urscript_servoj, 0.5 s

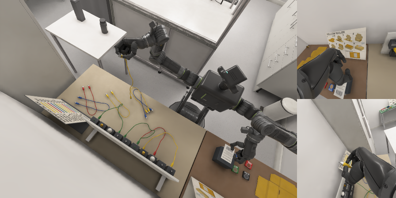R joints 157 62 -80 74 -131 96 -80, 460 -566 585, 93 0 -37, 0 -100 0, 2, tips 18 34 107, 18 57 109, 7 46 63, -11 44 55, -22 42 50. L joints 141 45 -85 109 -91 104 -79, 468 177 321, 16 -23 -96, -82 -57 0, 12, tips 17 -28 106, 17 -66 108, 7 -43 74, -10 -40 66, -22 -39 59. Torso joints 173. Base. Camera 812 -245 1105, -42 -16 -89, -53 85 9
servoj([2.7418, 1.0757, -1.3939, 1.2859, -2.2930, 1.6732, -1.3987]) # right
rq_move(249) # right
set_thumb([0.018, 0.034, 0.107]) # right
set_index([0.018, 0.057, 0.109]) # right
set_middle([0.007, 0.046, 0.063]) # right
set_ring([-0.011, 0.044, 0.055]) # right
set_little([-0.022, 0.042, 0.050]) # right
servoj([2.4670, 0.7771, -1.4857, 1.8980, -1.5817, 1.8096, -1.3809]) # left
rq_move(223) # left
set_thumb([0.017, -0.028, 0.106]) # left
set_index([0.017, -0.066, 0.108]) # left
set_middle([0.007, -0.043, 0.074]) # left
set_ring([-0.010, -0.040, 0.066]) # left
set_little([-0.022, -0.039, 0.059]) # left
set_torso([0.173])
set_base([0.000, 0.000, 0.0000])

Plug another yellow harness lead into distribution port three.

rq_move(255) # right
set_thumb([0.019, 0.044, 0.101]) # right
set_index([0.020, 0.047, 0.103]) # right
set_middle([0.007, 0.046, 0.062]) # right
set_little([-0.021, 0.042, 0.051]) # right
rq_move(222) # left
set_little([-0.021, -0.039, 0.059]) # left
